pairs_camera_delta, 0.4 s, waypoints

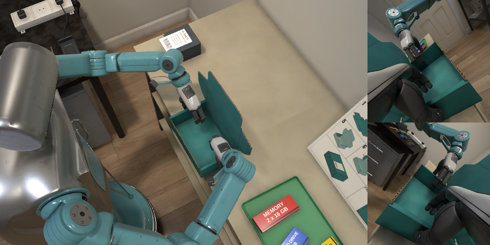R 116 113 1233, 2 37 93, -31 -88 36, 50, tips 15 13 124, 21 78 126, 5 78 125. L 31 -27 1312, 12 53 84, -60 -64 49, 51, tips 15 -13 124, 21 -78 125, 4 -78 125. Base. Camera 1209, -6 -46 -89

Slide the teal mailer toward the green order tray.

R: position x=+60 y=+7 z=-8 rotation rx=+0.2 ry=+1.9 rz=+4.0 grip=-2 thumb thumb_x=+0 thumb_y=+3 thumb_z=+0 index index_x=+0 index_y=+0 index_z=-1 | L: position x=+60 y=+7 z=-8 rotation rx=+0.4 ry=+0.9 rz=+1.7 grip=-4 thumb thumb_x=+0 thumb_y=-4 thumb_z=+0 index index_x=-1 index_y=-1 index_z=+1 middle middle_x=+0 middle_y=-1 middle_z=+1 | base forward=+0 left=+0 turn_left=+0.0
